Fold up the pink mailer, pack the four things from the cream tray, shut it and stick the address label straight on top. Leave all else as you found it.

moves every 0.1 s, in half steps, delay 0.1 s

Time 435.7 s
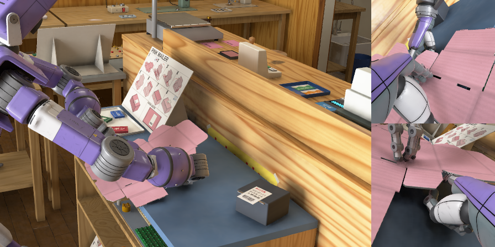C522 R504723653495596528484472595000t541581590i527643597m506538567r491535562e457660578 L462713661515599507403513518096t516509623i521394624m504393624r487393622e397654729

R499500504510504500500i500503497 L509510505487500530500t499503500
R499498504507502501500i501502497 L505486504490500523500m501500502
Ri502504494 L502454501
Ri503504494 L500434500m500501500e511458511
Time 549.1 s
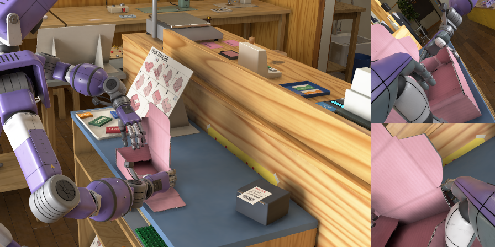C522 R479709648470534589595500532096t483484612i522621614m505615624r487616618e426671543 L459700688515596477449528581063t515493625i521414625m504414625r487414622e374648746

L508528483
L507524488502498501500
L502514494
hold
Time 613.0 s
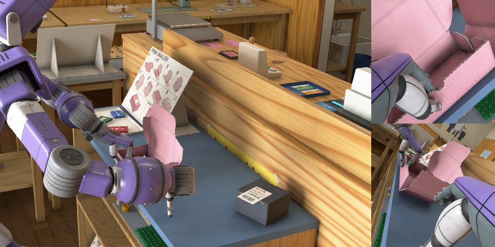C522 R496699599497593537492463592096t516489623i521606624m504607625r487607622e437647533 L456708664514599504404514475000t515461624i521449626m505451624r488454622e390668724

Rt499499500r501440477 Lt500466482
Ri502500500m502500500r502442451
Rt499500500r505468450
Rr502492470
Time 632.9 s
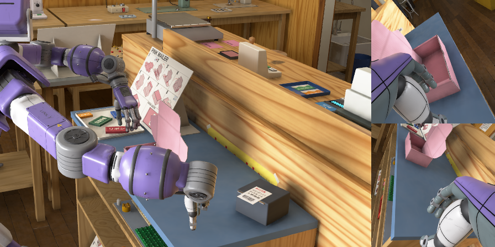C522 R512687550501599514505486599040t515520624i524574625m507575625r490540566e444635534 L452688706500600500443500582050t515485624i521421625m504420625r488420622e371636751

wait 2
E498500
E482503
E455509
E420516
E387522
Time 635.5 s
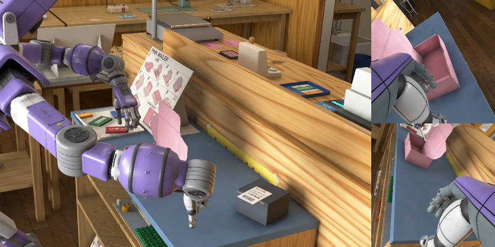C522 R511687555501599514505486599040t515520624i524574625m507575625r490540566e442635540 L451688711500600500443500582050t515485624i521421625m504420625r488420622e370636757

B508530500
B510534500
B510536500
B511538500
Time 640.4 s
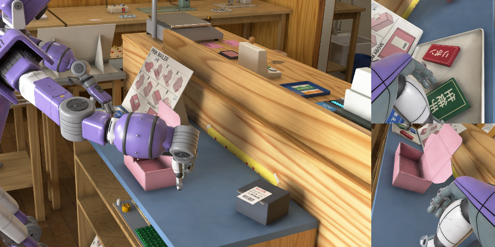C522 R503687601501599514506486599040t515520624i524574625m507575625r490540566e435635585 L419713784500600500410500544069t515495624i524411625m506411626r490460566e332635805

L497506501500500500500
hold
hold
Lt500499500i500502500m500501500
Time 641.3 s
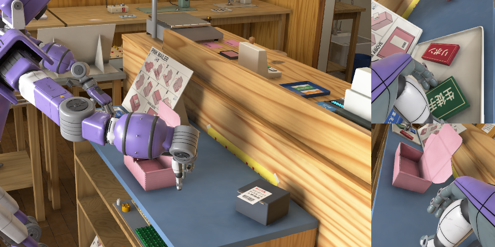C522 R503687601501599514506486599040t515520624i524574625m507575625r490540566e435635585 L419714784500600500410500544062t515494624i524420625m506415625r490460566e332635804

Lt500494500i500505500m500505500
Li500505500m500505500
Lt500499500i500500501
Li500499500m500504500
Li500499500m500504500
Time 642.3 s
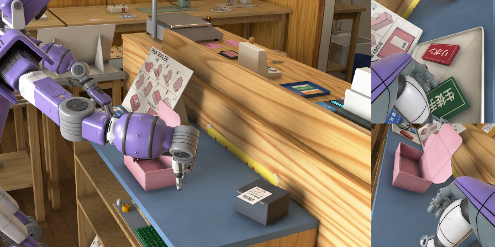C522 R503687601501599514506486599040t515520624i524574625m507575625r490540566e435635585 L419714784501600500410500544052t515490624i524422625m506422625r490460564e332635804

Lt504457489i498523495m499521494r500500497
Li498524495r500500497
Lr500500497
Lt503457488i498523495r500500497
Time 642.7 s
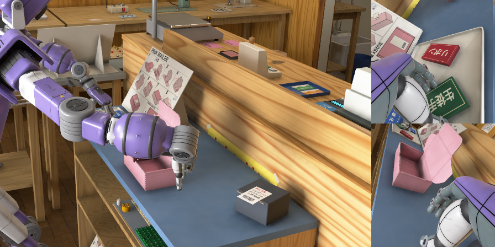C522 R503687601501599514506486599040t515520624i524574625m507575625r490540566e435635585 L419714784501600500410500544052t515490624i524423625m506423625r490460560e332635804

L497498501
L497486501r500499497
L502454492500506500500
L509418480500512500500
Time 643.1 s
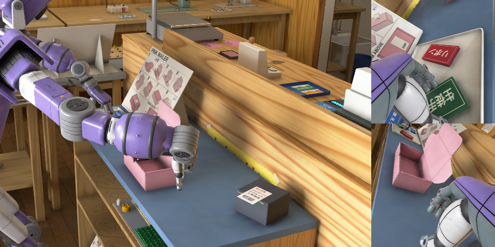C522 R503687601501599514506486599040t515520624i524574625m507575625r490540566e435635585 L419710783500600500411500545052t514490624i524423625m506423625r490459557e331634805

L523420451500516500500r499499499
L537446420500518500500
L547474398499520502500
L549484394499518502500e577522498
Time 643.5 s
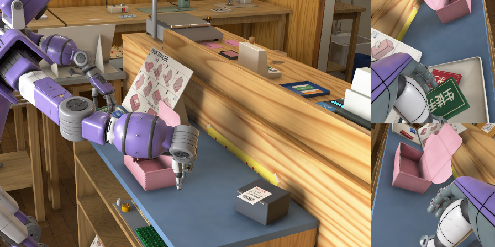C522 R503687601501599514506486599040t515520624i524574625m507575625r490540566e435635585 L425698769500600500417500556052t514490624i524423625m506423625r489458556e337634805

L549486390500518500500e586522494
L547488393500516500500e588522488
L546490391500518500500e594526480
L549488394500518500500e595522474
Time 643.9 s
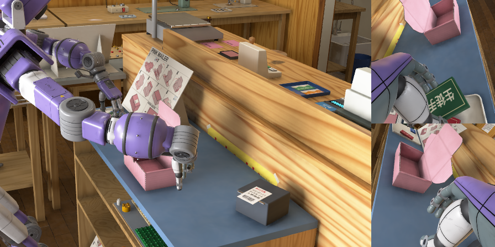C522 R503686601501599514506486599040t515520624i524574625m507575625r490540566e435635585 L435696746500600500425499566052t514490624i524423625m506423625r489458556e356639803

L547490393498516499500e595522467
L547488393498516499500e597516459
L547490393501518498500e597514451
L550488393501518498500e597510443
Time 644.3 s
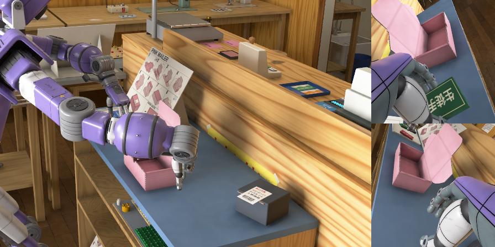C522 R503687601501599514506486599040t515520624i524574625m507575625r490540566e435635585 L445694724500600500434500575052t514490624i524423625m506423625r489458556e377643794

L551490394498516499500e595508434
L555492395498516499500e590504427
L561498401500518500500
L566500404501518498500
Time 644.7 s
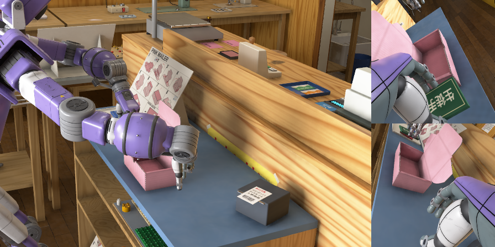C522 R503686601501599514506486599040t515520624i524574625m507575625r490540566e435635585 L457692703499600500444499583052t514490624i524423625m506423625r489458556e396644779

L570504406498516499500
L571504407498516499500
L574506406499518497500
L573506408499518497500e557478380
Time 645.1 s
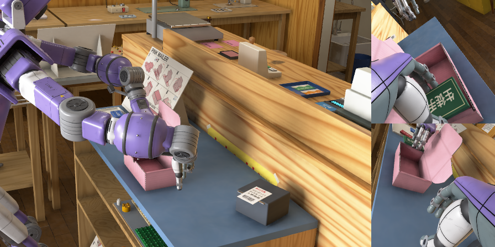C522 R503687601501599514506486599040t515520624i524574625m507575625r490540566e435635585 L471693683499600500454500589052t514490624i524423625m506423625r489458556e410644757

L551504435499512497500e538472413
L525500473e517482462
hold
hold
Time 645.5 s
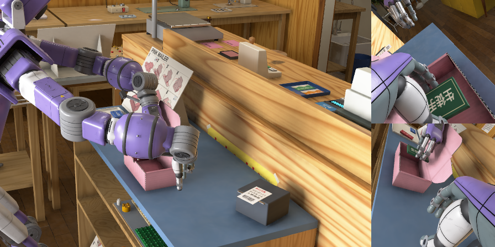C522 R503687601501599514506486599040t515520624i524574625m507575625r490540566e435635585 L478694674500600500459500591052t514490624i524423625m506423625r489458556e414641745

hold
hold
L500536500500498500500
L498570499
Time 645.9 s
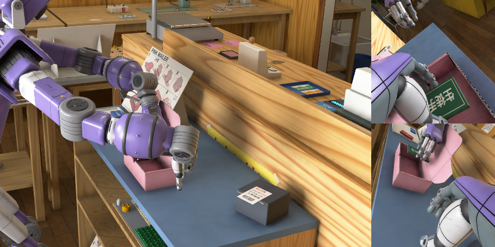C522 R503687601501599514506486599040t515520624i524574625m507575625r490540566e435635585 L478696675500600500459500591052t514490624i524423625m506423625r489458556e414642745

L498590499
L498580499
L498556499
L500532500
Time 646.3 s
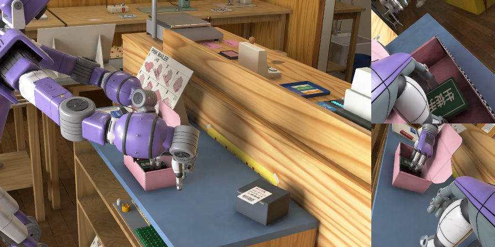C522 R503687601501599514506486599040t515520624i524574625m507575625r490540566e435635585 L477712674500600500459500591052t514490624i524423625m506423625r489458556e412650741

L502518501
L500514500
L500508500
hold
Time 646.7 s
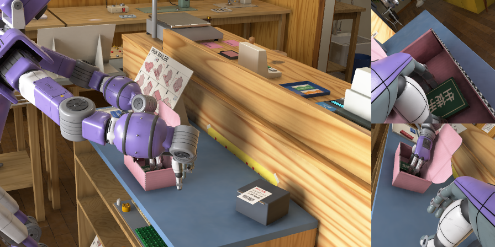C522 R503686601501599514506486599040t515520624i524574625m507575625r490540566e435635585 L477714674500600499459501591052t514490624i524424625m506423625r489458556e411652740

hold
Lt502477497i499511498m500511497
Lt500499500i500500501m500501500
Lt500501500i500499500m500499500
Lt500501500i500498500m500498500
Lt501500500i500497500m500497500
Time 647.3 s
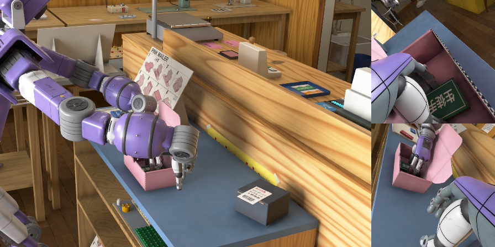C522 R503687601501599514506486599040t515520624i524574625m507575625r490540566e435635585 L477714674500600499459501591056t514494624i524423625m506421625r489458556e411652740

Lt500501500i500496500m500497500
Lt501504500i500489500m500490500r500501504
Lt501506500i500484500m500486500r501502506
Lt501505500i500484500m500486500r501502506
Lt501501500i500489499m501489500r500501506
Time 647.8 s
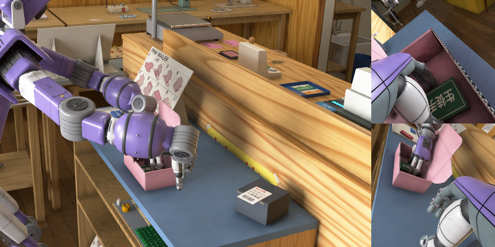C522 R503687601501599514506486599040t515520624i524574625m507575625r490540566e435635585 L477714674500600499459501591074t515499624i524408626m506410625r490460562e411652740

Lt500498500i500498499m501496500r500500505
Lt501490500i500506500m500506500r500500502
L500478500t501476499i499513501m500514499r500499498
L500434500t502464496i499519501m500521498r500500497e512462523
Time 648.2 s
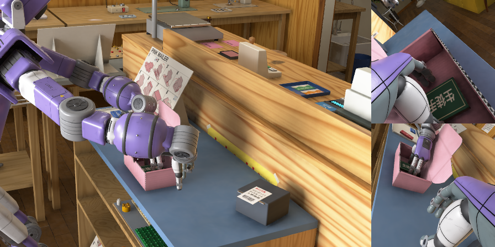C522 R503687601501599514506486599040t515520624i524574625m507575625r490540566e435635585 L477713674500600500459500591063t515490624i524411625m506413624r490460565e412651740

L496398507t500506500i500499500m500498501r500500501e514444540
L485392519500502500500e509444553
L468412539500504500500
L449452565501506503500m500496500
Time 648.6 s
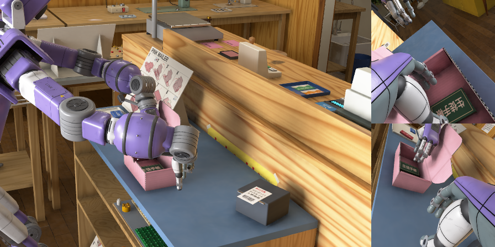C522 R503687601501599514506486599040t515520624i524574625m507575625r490540566e435635585 L474693678501600500460500592067t515493625i524411625m506412625r490460566e413641752

L436480583499508502500
L431496589499508502500e448502599
L430504591499508502500e440502593
L431508592501510503500e435502585
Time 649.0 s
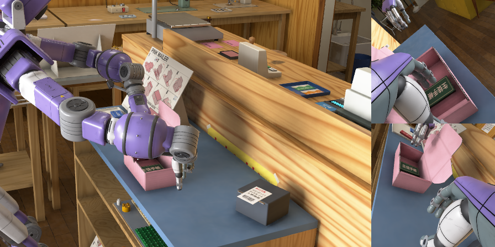C522 R503687601501599514506486599040t515520624i524574625m507575625r490540566e435635585 L461691696501600500464500593070t515496624i524411625m506411625r490460566e403641772

L437510598501510503500e430504578
L447514601501510503500e431506569
L458518605499510502500e432506558
L464524608499512502500e435506550
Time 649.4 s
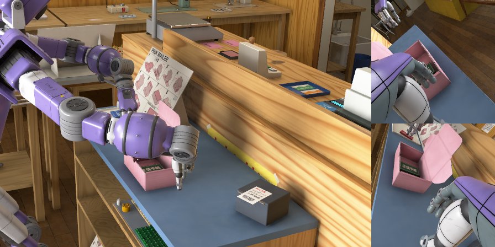C522 R503687601501599514506486599040t515520624i524574625m507575625r490540566e435635585 L450693716501600500471500596070t515496624i524411625m506411625r490460566e388642787

L469524611499512502500
L470526609501510503500
L472524610502510501500
L471522608502510501500
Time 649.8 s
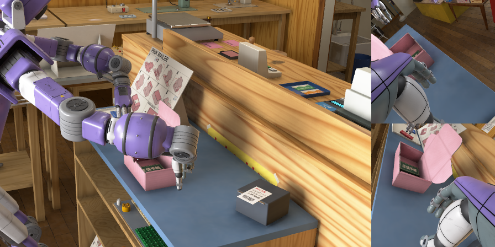C522 R503687601501599514506486599040t515520624i524574625m507575625r490540566e435635585 L444698739500600500479500598070t515496624i524411625m506411625r490460566e376643795

L471524608500512500500e456496521
L471524608500512500500e462494518
L478518584502508501500
L488510541
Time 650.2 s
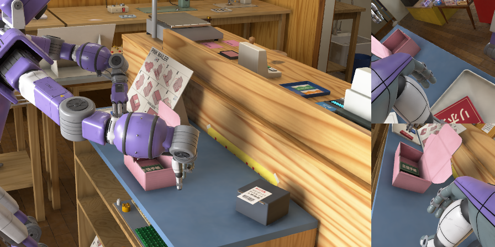C522 R503687601501599514506486599040t515520624i524574625m507575625r490540566e435635585 L438702760500600500486500599070t515496624i524411625m506411625r490460566e367642798

L499502511
hold
L501500498500500500500
L500500500
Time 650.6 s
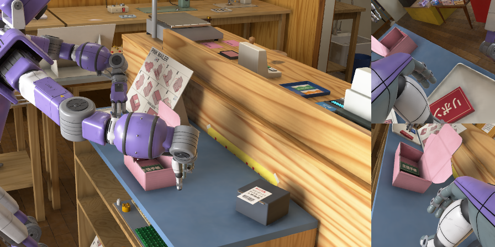C522 R503687601501599514506486599040t515520624i524574625m507575625r490540566e435635585 L438703761500600500486500599070t515496624i524411625m506411625r490460566e367642798

hold
L502516501t500498500i500501500m500501500
L503548499t500488500i500506500m500506499r500500499
L503564499t500498500i500503500m500502500r500500501
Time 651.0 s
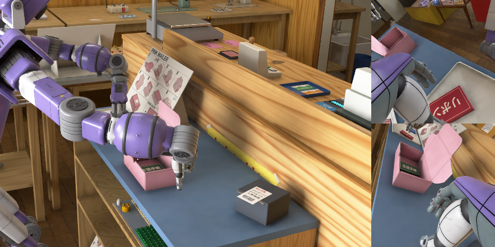C522 R503687601501599514506486599040t515520624i524574625m507575625r490540566e435635585 L438707761500600500486500599065t515493624i524412625m506412625r490460566e368644798

L502556501500498500500t500490500i500506500m500505500r500500499
L500532500t500503500i500499500m500500501r500500501
L500514500i500499500
Lt499505500m500498500
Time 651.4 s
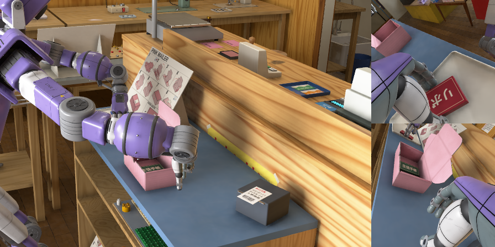C522 R503686601501599514506486599040t515520624i524574625m507575625r490540566e435635585 L439714761500600500485500599058t516489625i524415625m506416625r490460566e369648796

Lt499505500
Lt499505500m500497500
Lt499496500i500505500m500505500
Lm500505500
Li500505500
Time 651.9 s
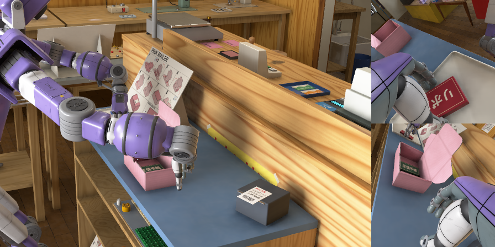C522 R503687601501599514506486599040t515520624i524574625m507575625r490540566e435635585 L439714761500600500485500599058t515490625i524417625m506418625r490460566e369648796

Li500505500m500505500
Li500505500m500505500
Lt500496500i500505500
Lt500495500i500505500m500504500
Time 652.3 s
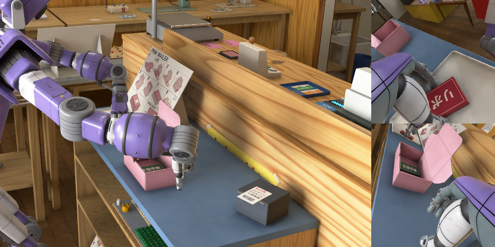C522 R503687601501599514506486599040t515520624i524574625m507575625r490540566e435635585 L439714761500600500485500599053t515489625i524420625m506423625r490460566e369648796

Lt500500499i500505500m500499500
Li500505500m500499500
Li500505500
Li500505500
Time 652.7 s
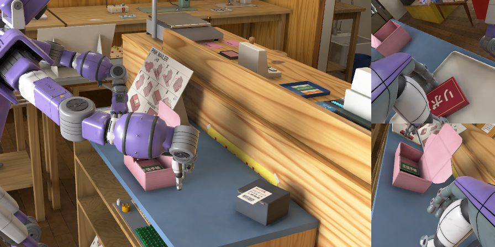C522 R503687601501599514506486599040t515520624i524574625m507575625r490540566e435635585 L439714761500600499485501599052t515489624i524422625m506423625r490460566e369648796

Lt500500501i500505500
Li500505500
Li500505500
Lt500492500m500503500
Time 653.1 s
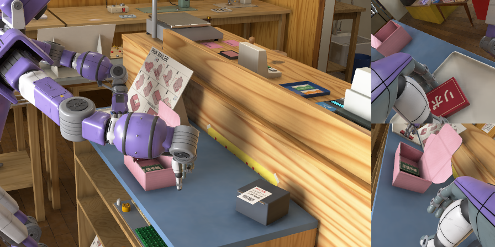C522 R503687601501599514506486599040t515520624i524574625m507575625r490540566e435635585 L439714761500600499485501599051t515489624i524424626m506423625r490460566e369648796

Lt501476497i499511498m500510498r500500497
Lt503462490i498519495m500517495
Lt504458487i497522494m499519493r500500497
L497506501t504458486i497523494m499520493r500500497
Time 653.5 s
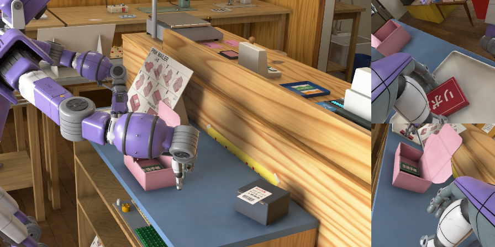C522 R503687601501599514506486599040t515520624i524574625m507575625r490540566e435635585 L439714762500600500485500599045t515485624i524425625m507425625r490460563e369648796

Lr500500497
Lt504459487r500500497
Lr500500497
hold
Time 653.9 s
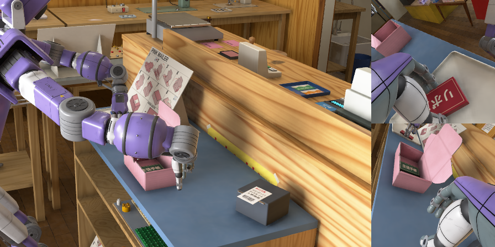C522 R503687601501599514506486599040t515520624i524574625m507575625r490540566e435635585 L438714761500600500485500599045t515485624i524426625m506425625r490460560e369648796

L499500502r500499497
L499488502
L501460494
L504424484500496500500r500499499e497464514
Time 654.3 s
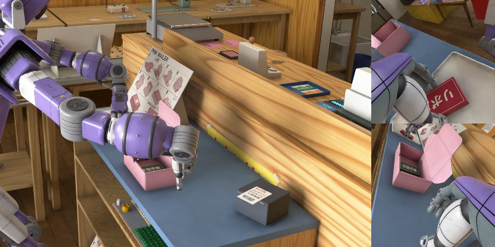C522 R503687601501599514506486599040t515520624i524574625m507575625r490540566e435635585 L438711761500600500485500599045t515485624i524426625m506425625r490459557e368646797

L510418458500492500500e505462512
L519438426500490500500e521476500
L525466399500490500500r500499499e537494487
L529478392500490500500e547500478
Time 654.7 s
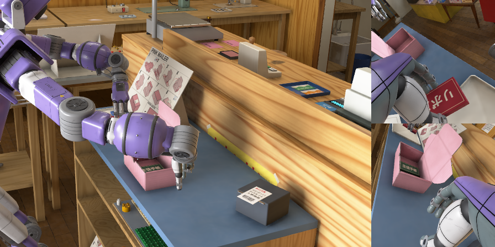C522 R503687601501599514506486599040t515520624i524574625m507575625r490540566e435635585 L441698750500600500480500598045t515485624i524426625m506425625r490458556e370641798

L529482392500490500500e552502474
L527486391500490500500e557502468
L529484388498490499500e560500463
L530484391498490499500
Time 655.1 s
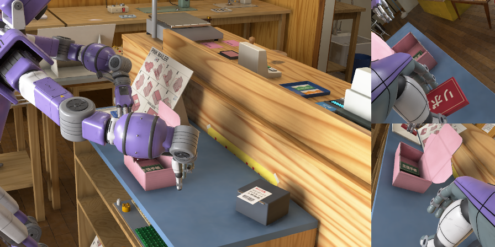C522 R503687601501599514506486599040t515520624i524574625m507575625r490540566e435635585 L448694725500600501472499596045t515485624i524426625m506425625r490457555e384641790

L535486391498490499500
L541490392500490500500
L551494398500492500500
L559500405500492500500e567498423
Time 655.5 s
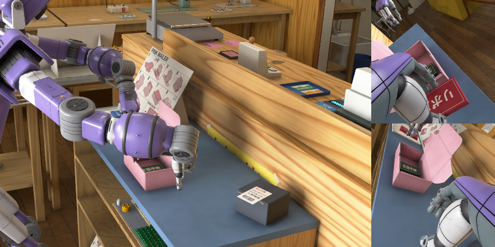C522 R503687601501599514506486599040t515520624i524574625m507575625r490540566e435635585 L456692703499600501466499594045t515485624i524426625m506425625r490457555e398642778

L567504407498492499500e565496415
L569506411499492497500e557496408
L572506410499492497500e554498397
L572506410501494498500
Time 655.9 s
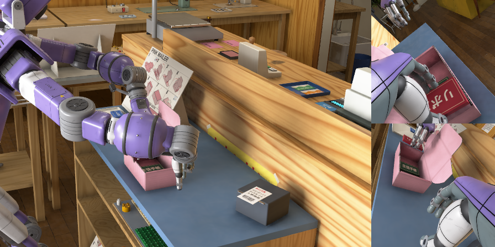C522 R503686601501599514506486599040t515520624i524574625m507575625r490540566e435635585 L470693684499600500461500592045t515485624i524426625m506425625r490457555e410641758

L556506430501496498500
L529502466
L507502495499498497500
L501500503
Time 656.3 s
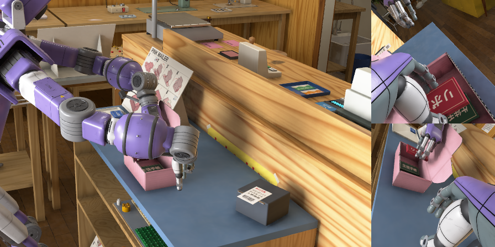C522 R503687601501599514506486599040t515520624i524574625m507575625r490540566e435635585 L477694675500600500459500591045t515485624i524426625m506425625r490457555e414641746

hold
L502516501
L502544501
L500566500
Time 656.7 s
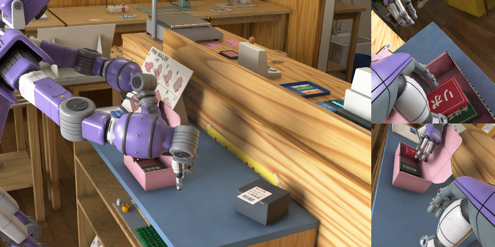C522 R503687601501599514506486599040t515520624i524574625m507575625r490540566e435635585 L477697675500600500458500591045t515485624i524426625m506425625r490457555e414643745

L500576500
L500564500
L500538500
L500522500
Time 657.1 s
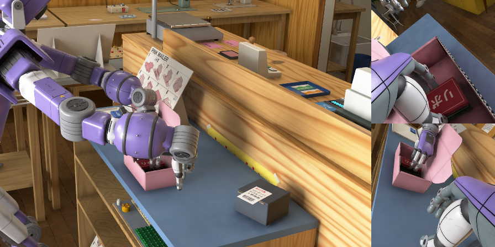C522 R503687601501599514506486599040t515520624i524574625m507575625r490540566e435635585 L477710675500600500459500591045t515485624i524426625m506425625r490457555e412650742

L500516500
L500514500
hold
hold
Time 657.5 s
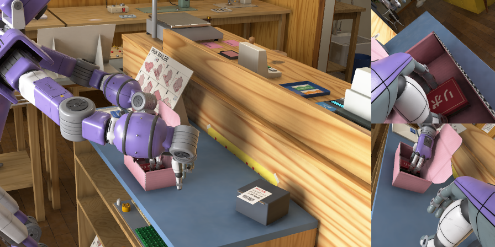C522 R503686601501599514506486599040t515520624i524574625m507575625r490540566e435635585 L477712675500600500458500591045t515485624i524426625m506425625r490457555e412651741

Lt502468492i499517496m500515496
Lt501489499i500506499m500505499
Lt500501500i500499500m500499500
Lt500501500i499498500
Lt500501500i499498500m500498500
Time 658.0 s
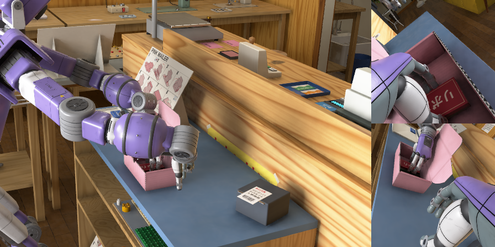C522 R503687601501599514506486599040t515520624i524574625m507575625r490540566e435635585 L478712675500600500458501591049t515488624i524425625m506424625r490457555e412651741

Li500497500m500498500
Lt501504499i500494500m500494500r500501502
Lt501507499i500490500m500487500r500501505
Lt501506500i500492500m500485501r500503506
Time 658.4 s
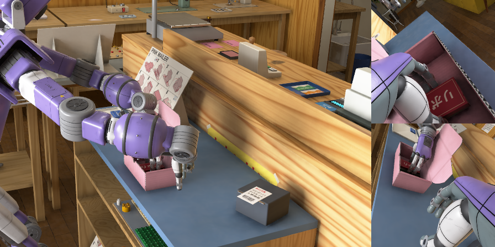C522 R503687601501599514506486599040t515520624i524574625m507575625r490540566e435635585 L477712675500600500459500591055t515491624i524420625m506422624r490458556e412651741

Lt500502500r500502506
Lt500499500m500500501r500501505
L500498500t500498500m500504500r500500504
L500490500e504488505
